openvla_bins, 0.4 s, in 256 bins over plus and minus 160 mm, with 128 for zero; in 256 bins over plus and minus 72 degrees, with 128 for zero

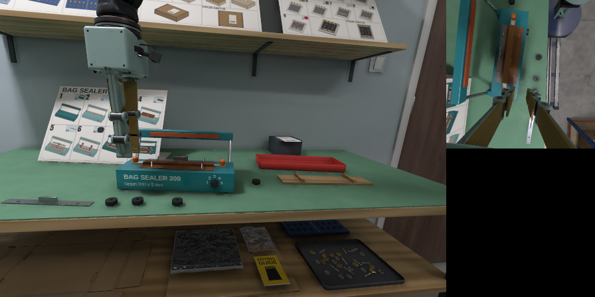R -227 -8 499, -3 97 24, 0 24 -97, 34. Base. Camera 237, 4 -97 -23

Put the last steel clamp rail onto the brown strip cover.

62 143 97 128 128 128 49 128 128 128
